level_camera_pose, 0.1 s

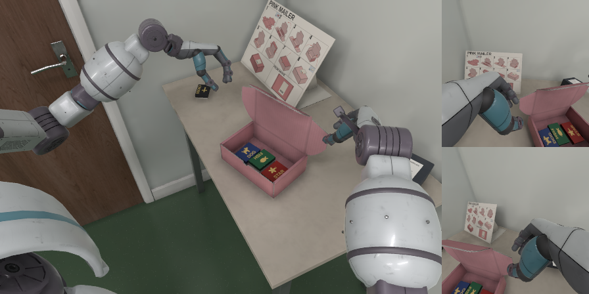R 257 634 631, -39 78 48, 72 -5 69, 34, tips 22 31 153, 30 85 155, 6 85 155. L -48 633 895, 41 83 -37, -72 5 -69, 34, tips 21 -30 153, 29 -85 155, 6 -85 154. Base. Camera 864, -5 72 69, 100 7 0
R564659408461578548572495569034t500500500i500500500m500500500 L488658474541583463428505431034t500500500i500500500m500500500 B500500500

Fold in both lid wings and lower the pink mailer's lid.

R564659408460578548572495569034t500499500 L496659479546579459428506431035
